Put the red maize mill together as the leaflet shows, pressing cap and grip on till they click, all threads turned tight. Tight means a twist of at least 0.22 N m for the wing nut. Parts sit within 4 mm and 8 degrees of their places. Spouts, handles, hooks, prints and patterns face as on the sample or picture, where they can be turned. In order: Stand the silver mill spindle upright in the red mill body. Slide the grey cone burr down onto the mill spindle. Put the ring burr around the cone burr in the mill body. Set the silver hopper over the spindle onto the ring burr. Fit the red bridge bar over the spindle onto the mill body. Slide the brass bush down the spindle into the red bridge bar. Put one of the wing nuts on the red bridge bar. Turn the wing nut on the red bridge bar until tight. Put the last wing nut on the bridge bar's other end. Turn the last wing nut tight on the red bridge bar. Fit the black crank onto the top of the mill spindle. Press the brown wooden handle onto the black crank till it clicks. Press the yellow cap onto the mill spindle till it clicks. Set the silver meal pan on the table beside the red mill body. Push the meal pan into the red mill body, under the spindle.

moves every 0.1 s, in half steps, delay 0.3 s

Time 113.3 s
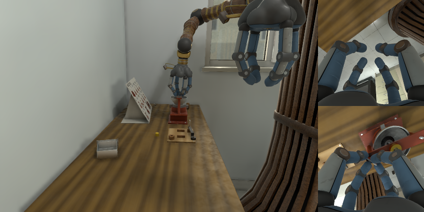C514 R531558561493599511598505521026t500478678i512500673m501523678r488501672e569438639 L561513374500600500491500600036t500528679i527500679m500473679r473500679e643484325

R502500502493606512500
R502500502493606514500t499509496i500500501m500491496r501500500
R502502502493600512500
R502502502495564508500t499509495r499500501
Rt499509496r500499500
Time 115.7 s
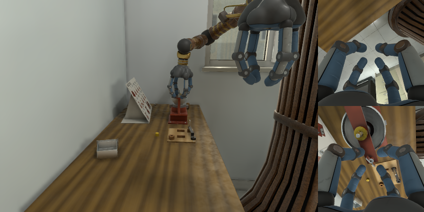C514 R531559561494599510536511407049t500466679i533500678m500535679r467500678e588471642 L561513374500600500491500600036t500528679i527500679m500473679r473500679e643484325

R534500494
R549500510
R548498496
R536498469
R505500458
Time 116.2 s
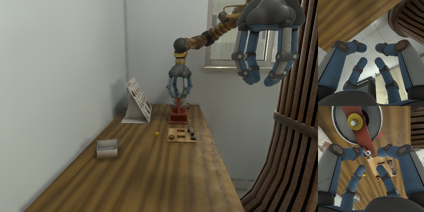C514 R533558556499600500537500407050t500465679i534500678m500535679r466500679e592473643 L561513374500600500491500600036t500528679i527500679m500473679r473500679e643484325

R479498462t500503499
R471482482
R472466504
R476474526
R481492537t500499500
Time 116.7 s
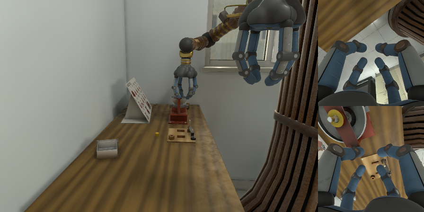C514 R537558550500600500536500407049t500466679i534500678m500535679r466500679e587476640 L562513374500600500491500600036t500528679i527500679m500473679r473500679e643484325

R492516531
R504532522t500499500
R525524516
R539508509
R541500489
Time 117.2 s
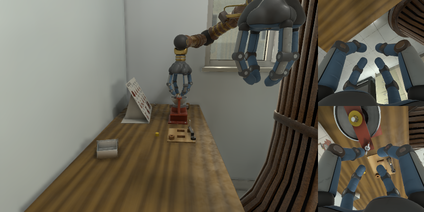C514 R531555554500600500536500407049t500466679i534500678m500535679r466500679e587472641 L561513374500600500491500600036t500528679i527500679m500473679r473500679e643484325

R533498466
R505498456
R479496460
R471482482t500503500
R472468504t500502500
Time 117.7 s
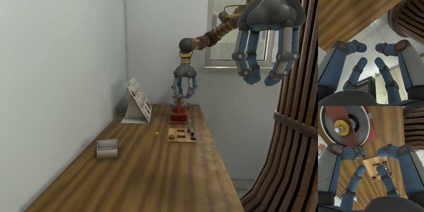C514 R538558554499600500536500407051t500464679i534500678m500535679r466500679e592474642 L562513374500600500491500600036t500528679i527500679m500473679r473500679e643484325

R478474526
R481492537t500499500
R492516533
R502530522t500499500
R523524516
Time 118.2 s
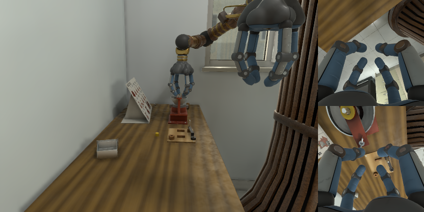C514 R532554551500600500536500407048t500467679i534500678m500535679r466500679e586473640 L561513374500600500491500600036t500528679i527500679m500473679r473500679e643484325

R541508509
R543498489
R533498466
R503500456
R479496460
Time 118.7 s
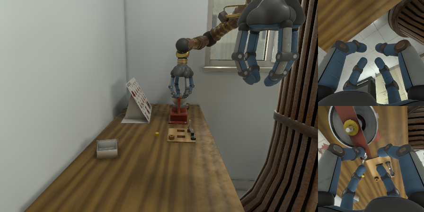C514 R535559557499600500536500407050t500465679i534500678m500535679r466500679e592474643 L561513374500600500491500600036t500528679i527500679m500473679r473500679e643484325

R471480482t500502499
R474468502
R487474509
hold
hold
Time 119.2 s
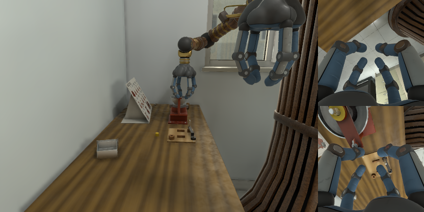C514 R535557548500600500536500407048t500467678i534500678m500535679r466500679e586476639 L561513374500600500491500600036t500528679i527500679m500473679r473500679e643484325

hold
R491500517
R482502533
R490518533
R504530522
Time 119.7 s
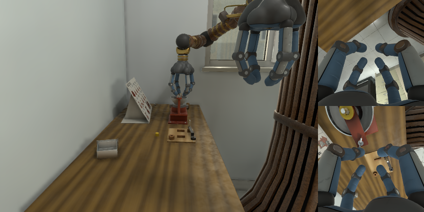C514 R533554550499600500536500407049t500466678i534500678m500535679r466500679e585474639 L562513374500600500491500600036t500528679i527500679m500473679r473500679e643484325

R525522516
R541508509
R541500489
R533498466
R503498456t500501500
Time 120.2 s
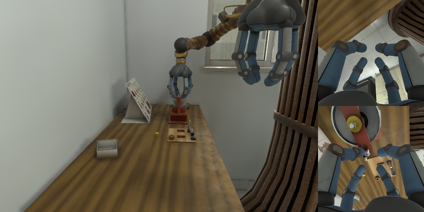C514 R534558557500600500536500407049t500466678i534500678m500535679r466500679e593474643 L561513374500600500491500600036t500528679i527500679m500473679r473500679e643484325

R479496460t500502500
R471482482
R473468506t500501500
R478474526
R481492537
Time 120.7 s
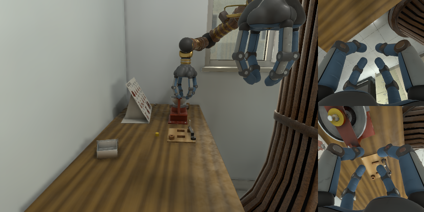C514 R537558549500600500536500407050t500465679i534500678m500535679r466500679e588477639 L561513374500600500491500600036t500528679i527500679m500473679r473500679e643484325

R492516531
R504532522t500499500
R523524516
R541508509
R541498487
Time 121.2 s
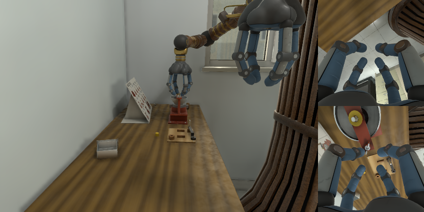C514 R531555554500600500537500407049t500466679i534500678m500535679r466500679e588473641 L561513374500600500491500600036t500528679i527500679m500473679r473500679e643484325

R533498466
R503498458t500502499
R479496460t500503499
R471482480t500504499
R474468504
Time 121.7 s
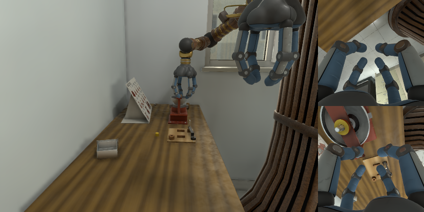C514 R538558553499600500536500407052t500463680i534500678m500535679r466500679e592476642 L562513374500600500491500600036t500528679i527500679m500473679r473500679e643484325

R478474528500500500500
R481492537t500499500
R490516531
R502532522
R525524516t500499500
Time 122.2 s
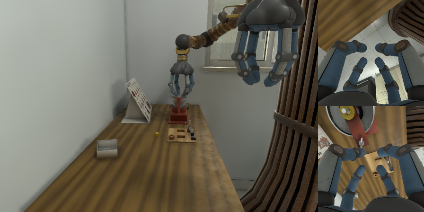C514 R532554551500600501536501407048t500467679i534500678m500535679r466500679e586474640 L561513374500600500491500600036t500528679i527500679m500473679r473500679e643484325

R541508509
R541498489
R533498466
R505498456
R481496459t500505499
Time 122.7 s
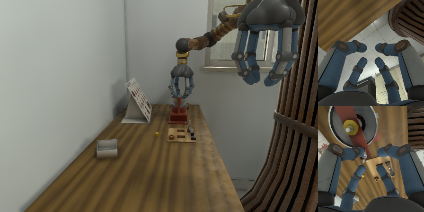C514 R535559557500600500536500407050t500465679i534500678m500535679r466500679e593475642 L561513374500600500491500600036t500528679i527500679m500473679r473500679e643484325

R470480476t500507498
R464468495t500509498
R457468513t500511496
R452478523t500510496
R480514523t500502499
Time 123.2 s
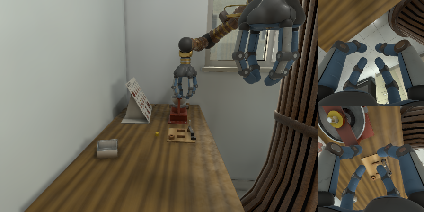C514 R538558550502600501534501406056t500459681i534500678m500535679r466500679e588477639 L562513375500600500492500600036t500528679i527500679m500473679r473500679e643484325

R504532522t500497501
R529522518
R547506513t500495502
R554504496t500494502
R552506476t500496502
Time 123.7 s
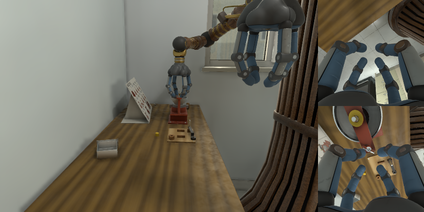C514 R530558555500600500536500407044t500471677i534500678m500535679r466500679e590475641 L561513373500600500491500600036t500528679i527500679m500473679r473500679e644484325

R535508464
R515506465t500509498
R501488482t500516496
R496472506t500519495
R491478547t500521494
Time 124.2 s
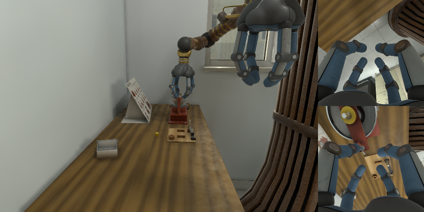C514 R534557551497600501540503408063t500452683i534500678m500535679r466500679e588476640 L561513374500600500491500600036t500528679i527500679m500473679r473500679e644484325

R486498575t500512496
R490520557t500499500
R496530522t500494502
R500522504
Rt500497501
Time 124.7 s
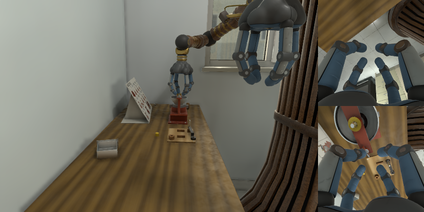C514 R532555560500600500537500407042t500473677i534500678m500535679r466500679e594473643 L562513374500600500491500600036t500528679i527500679m500473679r473500679e643484325

R502498498
hold
R504498500500496500500t500503500i498500501m500497500r503500500
R502498500500470500500t500505500i496500501m500495500r505500500
R500500500500442500500t500505500i495500500m500494500r506500500
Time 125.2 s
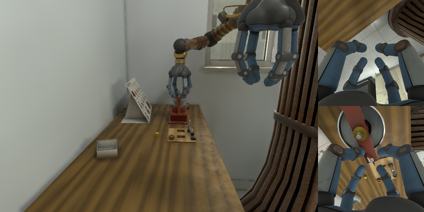C514 R531559561500600500536500407049t500466679i534500678m500535679r466500679e594474643 L561513374500600500491500600036t500528679i527500679m500473679r473500679e643484325

R502500500500430500500t500505500i494500500m500494500r506500500
R502498500500434500500t500505500i494500500m500494500r506500500
R502498500500458500500t500505500i494500500m500494500r506500500
Rt500505500i494500500m500494500r506500500
Rt500505500i494500500m500494500r506500500
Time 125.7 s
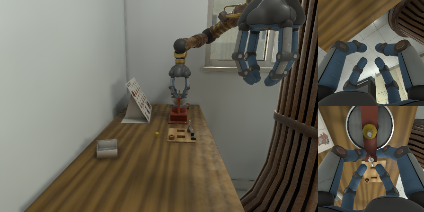C514 R531559561500600500572500430036t500472679i528500679m500528679r472500679e588465644 L561513374500600500491500600036t500528679i527500679m500473679r473500679e643484325

R502498502t500505500i494500500m500494500r506500500
Rt500506499i493500499m500494499r506500499
Rt500506500i493500499m500493499r507500499
Rt500505500i494500500m500494500r506500500
Rt500505500i495500500m500497500r505500500
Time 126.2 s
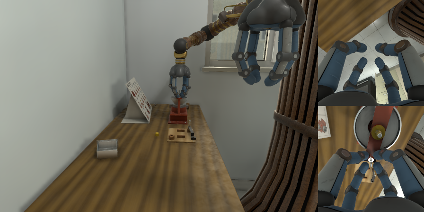C514 R531559561500600500580500439021t500480679i521500680m500520680r480500680e588464644 L561513374500600500491500600036t500528679i527500679m500473679r473500679e643484325

Rt500501499i498500499m500498499r502500499
Rt500513492i481500488m500481488r518500488
Rt500524483i466500474m500465474r533500474
Rt500525483i465500473m499465473r534500473
Rt500522485i471498478m498469477r530501478
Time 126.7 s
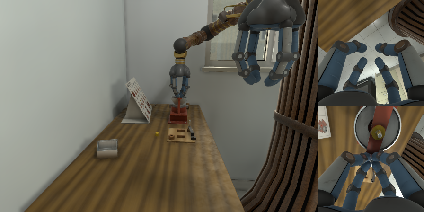C514 R531559561500600500579500439011t500485679i515500680m500515680r486500679e588464644 L561513374500600500491500600036t500528679i527500679m500473679r473500679e643484325

Rt500522485m497469477r529501478
Rt500523484i471498478m497468475r530501477
R502500500500520500500t500524483i468499475m497467474r531501476
R502500500500558500500m497466474r532501475
R502500500500584502500t500525482i467499473m497465473r532501474
R504500500500592502500t500526481i465500472m495464472r532500473
R504500500500594500500t500527481i464500471m496462470r532500473
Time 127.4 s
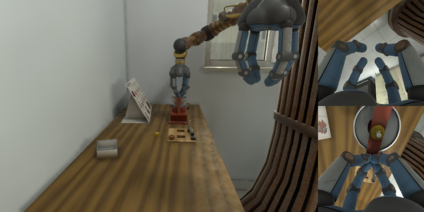C514 R531559561500600500576500435005t500487678i510501676m502512677r491499676e588465644 L561513374500600500491500600036t500528679i527500679m500473679r473500679e643484325

R506502500500596500500t500527480i462501469m493463469r532500472
R508502501500596502500t500528479i461501468m492462468r533500471
R508502499500596502500t500529479i460501467m492461467
R508502497500576502500t500529478i459501466m491460466r534500470
R510502497500538502500
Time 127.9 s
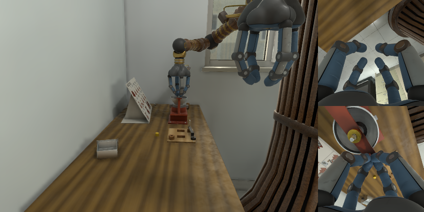C514 R530559561501600500504500400005t500487678i512499677m508511677r494500675e596480641 L561513374500600500491500600036t500528679i527500679m500473679r473500679e643484325

R510502495502514502500
hold
hold
R510502495502488502500t500525481i462502470m493464470r528499475
R510502495502476502500t500509491i482502486m494484486r508499490
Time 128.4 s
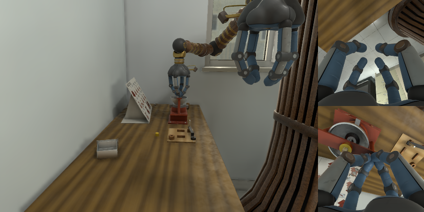C514 R530558561501600499456500410004t500487678i514498678m511511677r495501674e602490637 L561513374500600500491500600036t500528679i527500679m500473679r473500679e643484325

R510502495502484502500t500489499i508502499m495510499r483499502
Rt500482501i518502502m496520502r474500505
Rt500480503i521502504r472500507
Rt500483503i514501503m495516504r484500504
R502498500500500500500t500496501i505500501m493506501r495500501
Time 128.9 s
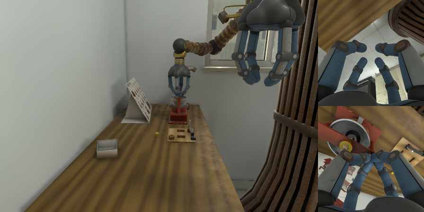C514 R530559561500600500467500406008t500485676i514498675m510513675r493500672e601488639 L561513374500600500491500600036t500528679i527500679m500473679r473500679e644484325

R500496500t500502500m494501500
R500480502500502500500t500504500i499500500m497499500
R502458502500504500500
R502432502500508500500
R499418510502512500500
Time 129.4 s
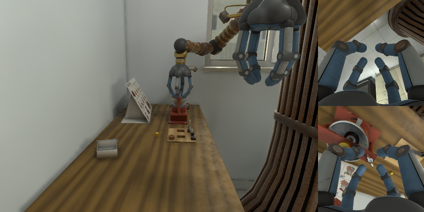C514 R531558561500600500467500406046t500467679i532500679m500532679r468500679e601487639 L561513374500600500491500600036t500528679i527500679m500473679r473500679e643484325

R489438541502514500500
R476472578500516500500
R469508596500516500500
R469532600502516500500
R469544598502516502500
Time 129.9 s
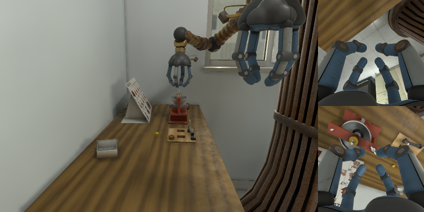C514 R530542564499600501459501409044t500468679i531500679m500532679r468500679e600482641 L561513374500600500491500600036t500528679i527500679m500473679r473500679e643484325

R471546596502516502500
R471546594502516502500
R471546594502516502500
R471546594502516502500
R469548594504516502500e498504500
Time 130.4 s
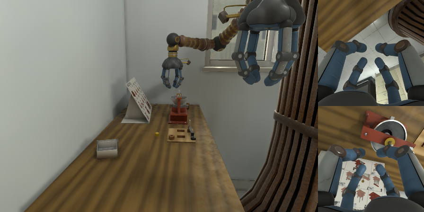C514 R521550591500600501446501416044t500468679i531500679m500532679r468500679e610482644 L561513374500600500491500600036t500528679i527500679m500473679r473500679e643484325

R469548594504516502500e492502499
R469546594502518502500e488506495
R469544592502518502500e482508493
R469546592504516502500e476508492
R469546594504516502500e471508490
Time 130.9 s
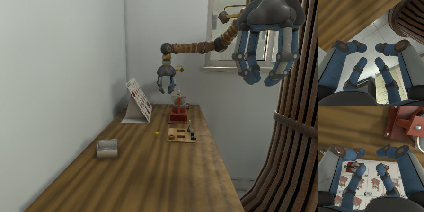C514 R512564617500600502433502425044t500468679i531500679m500532679r468500679e612483644 L561513374500600500491500600036t500528679i527500679m500473679r473500679e643484325

R469546594504516502500e465506487
R469546592504516502500e457506485
R469546592504516502500e451506482
R472542588504514502500e443504482
R474540580504514502500e439502480
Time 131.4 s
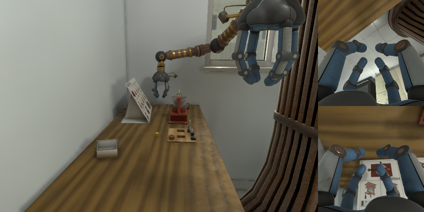C514 R503577643500600503422502437044t500468679i531500679m500532679r468500679e605485642 L561513374500600500491500600036t500528679i527500679m500473679r473500679e643484325

R477534569504512502500
R482526555504510502500
R485518539
R490512527
R495506514
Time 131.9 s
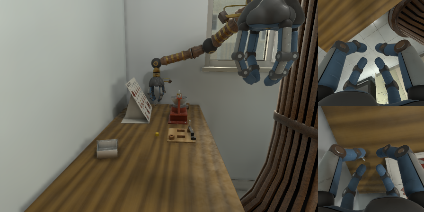C514 R495589666501600504414502448044t500468679i531500679m500532679r468500679e591486636 L561513374500600500491500600036t500528679i527500679m500473679r473500679e643484325

R500500502502500500500
hold
hold
hold
hold
